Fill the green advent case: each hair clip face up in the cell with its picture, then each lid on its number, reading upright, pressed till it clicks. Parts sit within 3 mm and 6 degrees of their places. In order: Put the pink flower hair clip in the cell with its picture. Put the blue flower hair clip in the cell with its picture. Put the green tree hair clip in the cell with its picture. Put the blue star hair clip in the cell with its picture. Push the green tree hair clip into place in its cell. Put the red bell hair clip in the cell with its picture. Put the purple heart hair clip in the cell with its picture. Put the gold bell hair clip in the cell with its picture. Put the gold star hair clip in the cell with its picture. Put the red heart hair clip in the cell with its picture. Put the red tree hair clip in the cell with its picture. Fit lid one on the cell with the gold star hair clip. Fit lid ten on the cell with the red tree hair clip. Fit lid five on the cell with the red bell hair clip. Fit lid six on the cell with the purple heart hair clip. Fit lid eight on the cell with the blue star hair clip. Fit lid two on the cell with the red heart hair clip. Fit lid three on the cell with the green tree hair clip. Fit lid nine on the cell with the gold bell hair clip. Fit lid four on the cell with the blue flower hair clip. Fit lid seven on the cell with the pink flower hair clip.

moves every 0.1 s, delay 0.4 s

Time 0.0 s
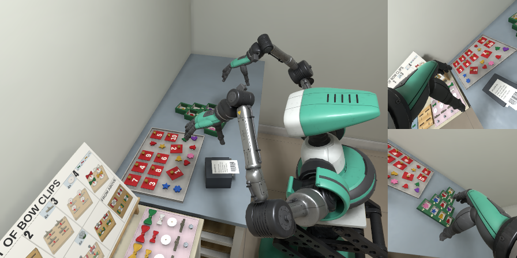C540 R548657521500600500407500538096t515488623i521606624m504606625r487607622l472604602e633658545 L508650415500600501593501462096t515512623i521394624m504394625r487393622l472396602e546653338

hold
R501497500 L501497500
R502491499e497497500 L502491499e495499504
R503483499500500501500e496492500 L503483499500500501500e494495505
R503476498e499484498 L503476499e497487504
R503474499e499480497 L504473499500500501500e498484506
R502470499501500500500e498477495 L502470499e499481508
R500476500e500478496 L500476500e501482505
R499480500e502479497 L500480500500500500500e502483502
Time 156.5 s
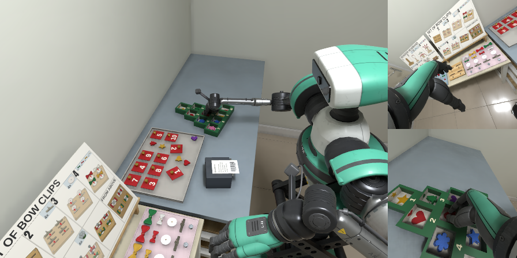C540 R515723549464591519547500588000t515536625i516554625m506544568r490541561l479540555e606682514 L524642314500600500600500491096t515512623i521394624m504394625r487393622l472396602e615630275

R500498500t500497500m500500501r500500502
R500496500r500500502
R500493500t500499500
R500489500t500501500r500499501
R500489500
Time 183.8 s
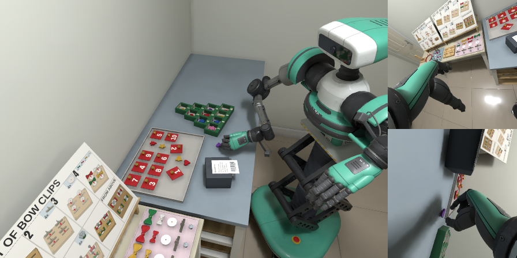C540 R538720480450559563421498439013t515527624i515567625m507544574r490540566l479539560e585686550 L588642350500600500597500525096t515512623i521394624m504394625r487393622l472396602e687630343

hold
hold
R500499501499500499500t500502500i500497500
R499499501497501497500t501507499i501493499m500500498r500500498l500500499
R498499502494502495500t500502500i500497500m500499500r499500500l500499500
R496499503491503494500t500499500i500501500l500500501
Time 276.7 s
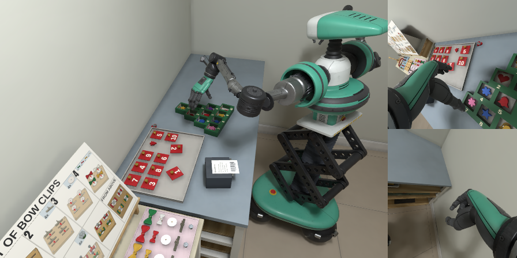C540 R690657643500600500441500581010t515529624i515565626m506544574r490540566l478539559e756671602 L505685519507600501581493558096t515512623i521394624m504394625r487393622l472396602e552639453

hold
L500499500500500500500
hold
hold
Li499500500m500510500r500504501
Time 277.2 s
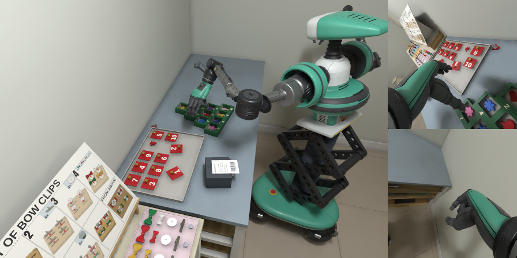C540 R690657643500600500441500581010t515529624i515565626m506544574r490540566l478539559e756672603 L502689516500600500569500572096t515512623i521394624m504394625r487393622l472396602e551644455

L500499500i497500500m500534493r500524499l501512505
Li495500500m501555471r501558481l504543504
Li495500500m502549457r502559455l507563480
Lm502527462r503538450l506550456
Lm501508480r501510465l503522458
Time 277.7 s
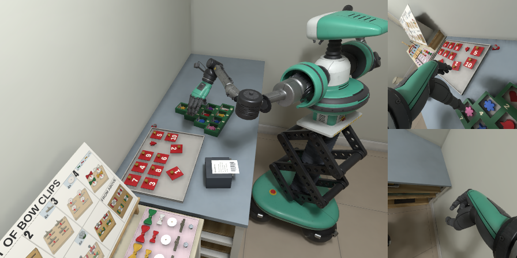C540 R690657643500600500441500581010t515529624i515565626m506544574r490540566l478539559e756671602 L502689516500600500569500573096t515512623i521394624m504400625r488396622l472396602e551644455

Lm500502493r501501486l500502476
Lm500500495
Lt500499501i500506502m500500496r500500498l500499496
L496501500t500493502i500513502
L491503501501500501500t500488501i500516501
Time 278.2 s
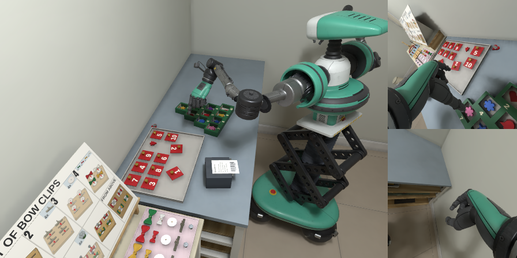C540 R690657643500600500441500581010t515529624i515565626m506544574r490540566l478539559e756671602 L502689516500600500569500572072t515512623i515395624m506457579r490460569l479462565e551644455

L482507504503500503500t500486501i500512500
L472510506504500505500i500509499
L461514508506500506500i500511500
L453517509507500507500t500497498i500512500
L448518510508500508500t500492499i500512500
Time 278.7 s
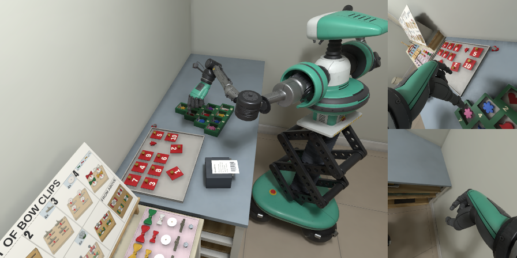C540 R690657643500600500441500581010t515529624i515565626m506544574r490540566l478539559e756671602 L499690516499600501569500572057t515505625i515410626m506457575r490460566l478461560e550646455

L447519511508500509500t500489500i500512500
L447519511508500510500t500488500i500512500
L447520510507500510500t500489500i500511500
L449520510507500510500t500490500i500505500
L451521510508500509500t500490500i500504500
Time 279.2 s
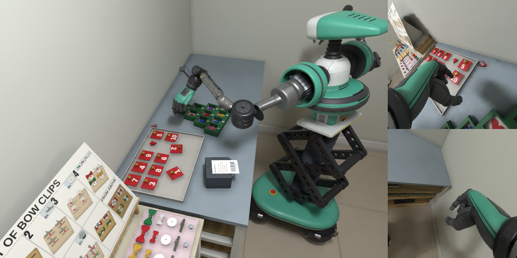C540 R690657643500600500441500581010t515529624i515565626m506544574r490540566l478539559e756671602 L476698520489599513569499573035t515491624i515426625m506457575r490460566l478461560e548662462

L459522508507499508500t500490500
L469521506505499507500t500499500i500503500
L481517503504500506500t500496499i501507498m500500498r500500499l501500499
L492513501t500497500i500499500m500499500r500499500l501500500
L498507500t500496500i500498500
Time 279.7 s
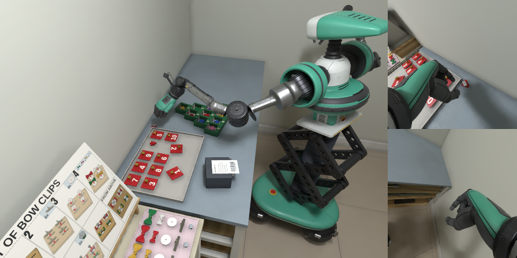C540 R690657643500600500441500581010t515529624i515565626m506544574r490540566l478539559e756671602 L450709526475594525569499572013t515475624i515438626m506457575r490460566l478461560e546673477

L500502500t500497501m500500501
L500500500t500497499i500504499m500500499r500500499
Lt500499500i500499500m500501500r500501500
Lt500499500
hold
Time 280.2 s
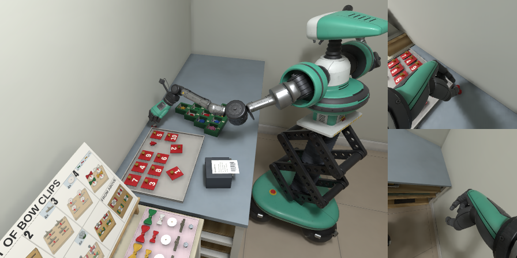C540 R690657643500600500441500581010t515529624i515565626m506544574r490540566l478539559e756671602 L443716527470591529569500572007t515469624i516440625m506456574r490459566l479461560e546676484

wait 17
L500499500
hold
hold
hold
L500507500
L499514499501499501500
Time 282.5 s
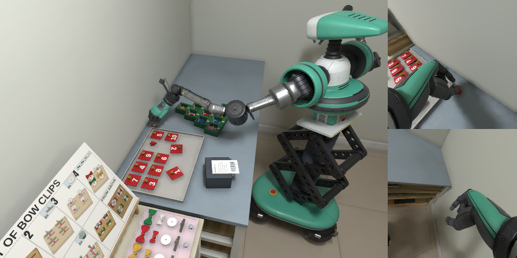C540 R690657643500600500441500581010t515529624i515565626m506544574r490540566l478539559e756671602 L443716527470591529569500573005t515467624i516439625m506457575r490460566l479461560e546676484

L499518499
L499516499
L500513500500499500500
L500509500
L500505500
L500502500
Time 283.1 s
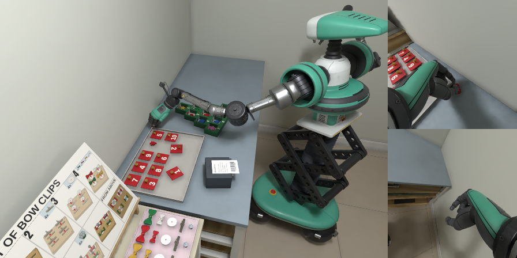C540 R690657643500600500441500581010t515529624i515565626m506544574r490540566l478539559e756671602 L442722527469590530568500573005t515467624i516439625m506457575r490460566l479461560e547677484

hold
hold
hold
hold
L500499500
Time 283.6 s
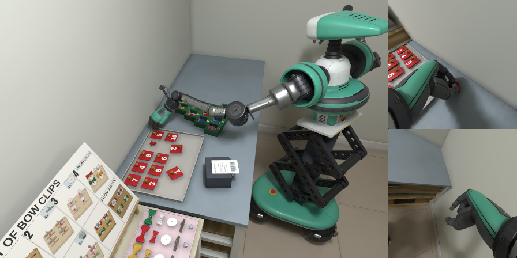C540 R690657643500600500441500581010t515529624i515565626m506544574r490540566l478539559e756671602 L442725527469590529568500574005t515467624i516439625m506457575r490460566l479461560e547679486

hold
Lt500497500i500502500
Lt500495500i500504500
hold
Lt499495500i500504500
Lt499495500i500504500
Lt500495500i501504500
Lt500496500i501505500
Lt500498499i500502499
Lt500494498i500505498m500500498r500499498l500500498
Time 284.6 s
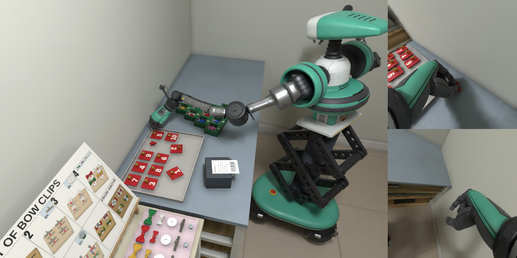C540 R690657643500600500441500581010t515529624i515565626m506544574r490540566l478539559e756671602 L442725527469590529568500574000t515462625i516443625m506457575r490460566l479461560e547679486

Lm500500497r500500497
Lm500500497r500500497l500500497
Lm500500498r500500498
Lt500499499i500502499
Lt500505500i499497500m500500502r500500502l500500502
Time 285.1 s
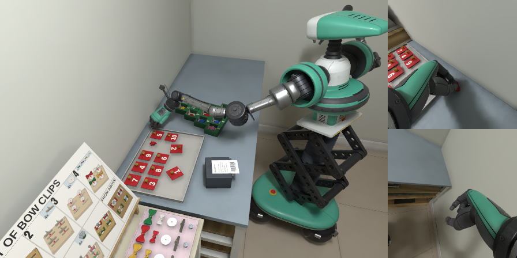C540 R690657643500600500441500581010t515529624i515565626m506544574r490540566l478539559e756671602 L442725527469590529568500574000t515458624i516447625m506457574r490460566l479461559e547679486

Lt500509500i499493500l500500502
Lt500508500
Lt500506500m500500501r500500502l500500502
Lm500500501
hold
L500499500
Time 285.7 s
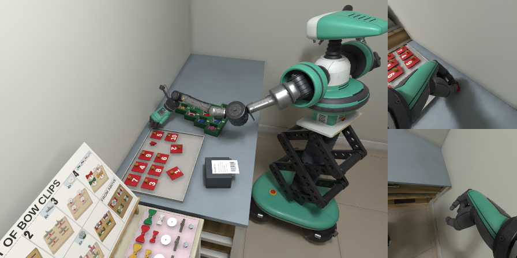C540 R690657643500600500441500581010t515529624i515565626m506544574r490540566l478539559e756671602 L442725527469590529568500574000t515462624i516444625m506457573r490460564l479461558e547679486

L500497500i500499500
L500494500
L500490500
L500488500
L500486499
L500487499
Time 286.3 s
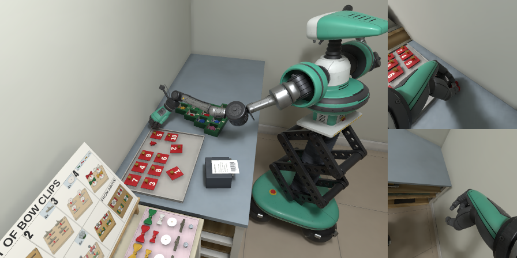C540 R690657643500600500441500581010t515529624i515565626m506544574r490540566l478539559e756671602 L442725527469590529568500574005t515467624i516440625m506457574r490460566l478461560e547679486

L500491500
hold
hold
hold
L500495499
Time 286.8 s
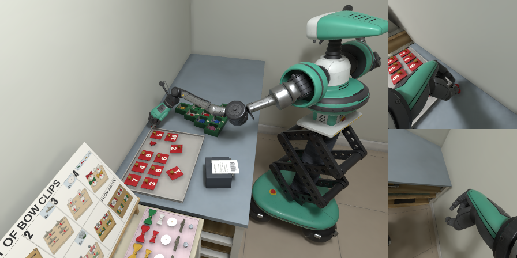C540 R690657643500600500441500581010t515529624i515565626m506544574r490540566l478539559e756671602 L442719527468590529568500574005t515468624i516439625m506457574r490460566l478461560e547677485

L500489499
L500480500e498491496
L500472501
L500462500
L500459500
L500461500
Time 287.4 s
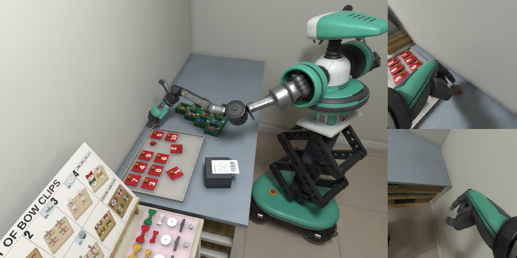C540 R690657643500600500441500581010t515529624i515565626m506544574r490540566l478539559e756671602 L442716527469590529568500574005t515468624i516439625m506457574r490460566l478461560e546676484

L500468500
L500478500
L499487500
L499494500
hold
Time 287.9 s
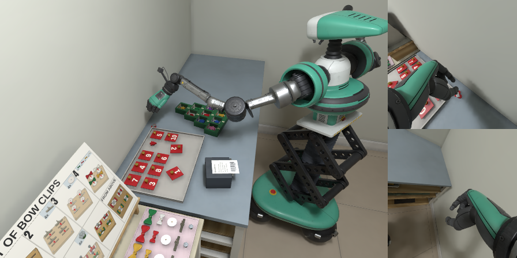C540 R690657643500600500441500581010t515529624i515565626m506544574r490540566l478539559e756671602 L442698527469590529568500574005t515468624i516439625m506457574r490460566l478461560e544670484

hold
L500504499
L500509499
L500519498500501500500
L500529499
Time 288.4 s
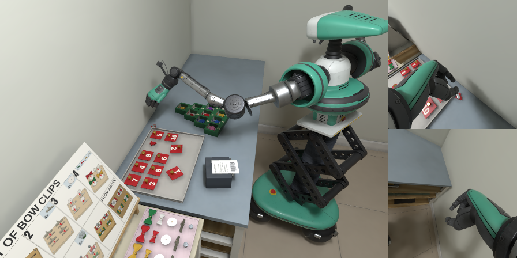C540 R690657643500600500441500581010t515529624i515565626m506544574r490540566l478539559e756671602 L442692527469590529568500574005t515468624i516439625m506457574r490460566l478461560e543668485

L499538499500501500500
L500543500500501500500
L500540500500501500500e504509499
L500532500
L500521499500501500500
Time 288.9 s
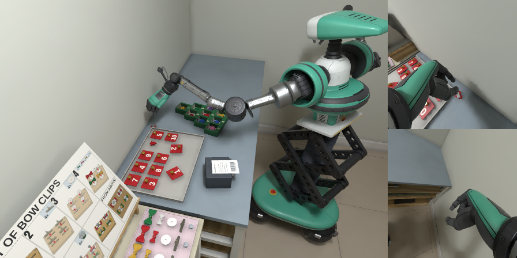C540 R690657643500600500441500581010t515529624i515565626m506544574r490540566l478539559e756671602 L442701527469590530568500573005t515468624i516439625m506457574r490460566l478461560e544671483

L501514500
hold
hold
hold
L501505500
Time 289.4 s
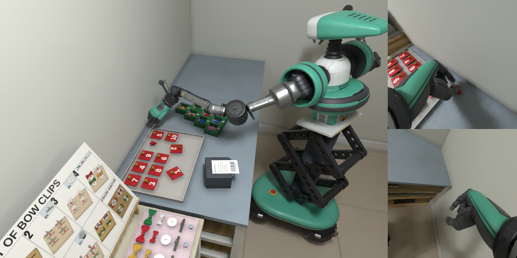C540 R690657643500600500441500581010t515529624i515565626m506544574r490540566l478539559e756671602 L442718527470590530570500572005t515468624i516439625m506457574r490460566l478461560e546676484

L501510500499500501500
L501513500
L500512501
L500509501
L500506500
L500503499
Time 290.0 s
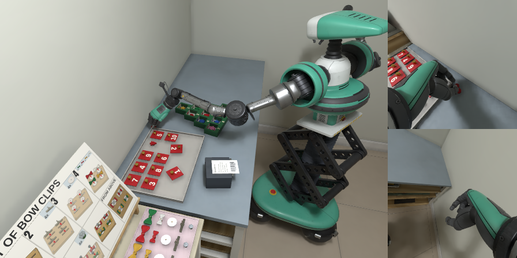C540 R690657643500600500441500581010t515529624i515565626m506544574r490540566l478539559e756671602 L442721526469591529570500572005t515468624i516439625m506457574r490460566l478461560e547677484

hold
L500500500
hold
hold
L500500500
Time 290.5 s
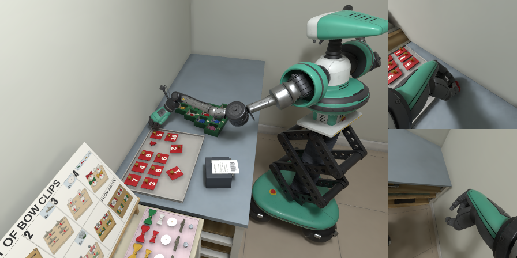C540 R690657643500600500441500581010t515529624i515565626m506544574r490540566l478539559e756671602 L442726527469591529570501572005t515468624i516439625m506457574r490460566l478461560e547678485

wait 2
L501500500t500498500i500502500
Lt500496500i500504500
Lt500496500
Lt500496500i500504500
Lt500496500i500505500
Lt500496500i500499500
Lt500499500i500501500
